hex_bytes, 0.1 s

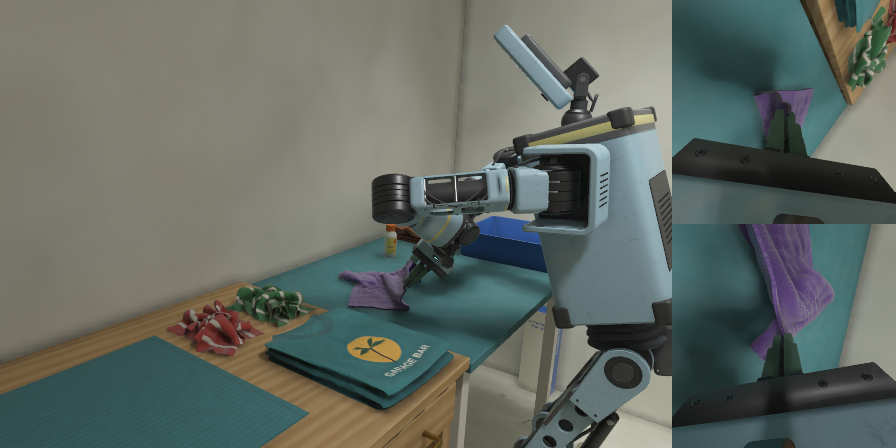R 260 492 1577, -61 78 15, -76 -63 18, 3. L 211 493 1358, -62 78 13, -76 -63 16, 3. Base. Camera 1381, 0 24 97, 100 -2 0

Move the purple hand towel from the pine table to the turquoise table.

8007508088567F97F9FB580174D8088537F97FCFFF800800800
